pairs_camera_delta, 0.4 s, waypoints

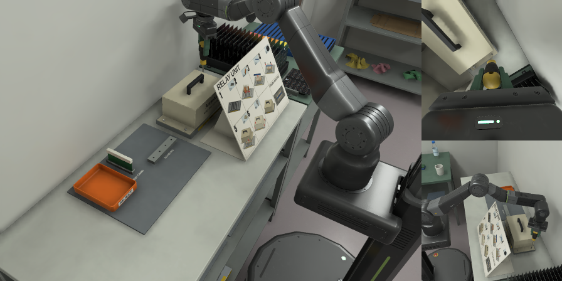R -28 -361 1479, -5 74 67, -47 -61 64, 31. Base. Camera 934, 5 -74 -68

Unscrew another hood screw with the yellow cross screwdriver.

position x=+0 y=-1 z=+2 rotation rx=-2.6 ry=+36.2 rz=+32.7 grip=-9 | base forward=+0 left=+0 turn_left=+0.0
